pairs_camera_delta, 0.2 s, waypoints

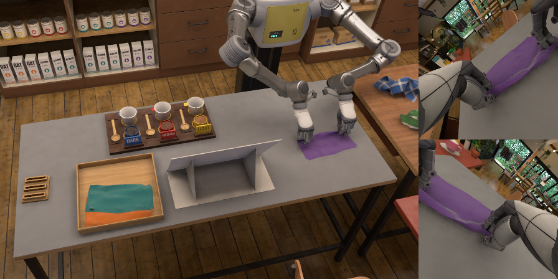R 432 -4 1908, -2 73 68, 25 66 -70, 16, tips 16 35 134, 26 67 135, 7 67 135, -11 43 71. L 615 -39 1947, -1 74 67, -21 -66 72, 4, tips 17 -40 133, 25 -61 135, 6 -61 134, -11 -45 63. Base. Camera 2231, 3 -67 -74

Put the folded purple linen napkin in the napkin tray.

R: position x=+0 y=+0 z=+0 grip=+2 thumb thumb_x=+0 thumb_y=-1 thumb_z=+0 index index_x=+0 index_y=+0 index_z=+0 middle middle_x=+0 middle_y=+0 middle_z=+0 ring ring_x=+0 ring_y=+0 ring_z=+0 | L: position x=+0 y=+0 z=+0 grip=+4 thumb thumb_x=-1 thumb_y=+3 thumb_z=+1 index index_x=+0 index_y=-2 index_z=+1 middle middle_x=+0 middle_y=-2 middle_z=+1 ring ring_x=+0 ring_y=+1 ring_z=+5 | base forward=+0 left=+0 turn_left=+0.0
